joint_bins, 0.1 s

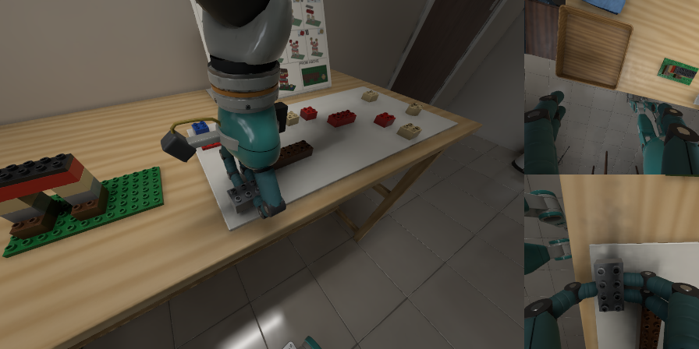R joints 93 57 -102 132 66 -66 110, 308 -143 785, 1 0 -100, 99 -16 1, 26, tips 0 -23 129, 12 19 129, -12 20 130. L joints 107 94 -68 96 -71 106 -60, 441 400 1124, 0 0 -100, 0 -100 0, 126, tips 0 75 145, 12 -74 147, -12 -74 147. Torso joints 454. Base. Head -39 46. Camera 169 -51 999, 54 -44 -72, -63 -78 0

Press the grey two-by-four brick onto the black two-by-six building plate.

134 128 133 128 139 125 127 22 128 128 128 128 128 128 128 128 128 128 128 128 128 128 128 128 255 128 128 128 128 128 128 128 128 128 128 128 128 128 128 128
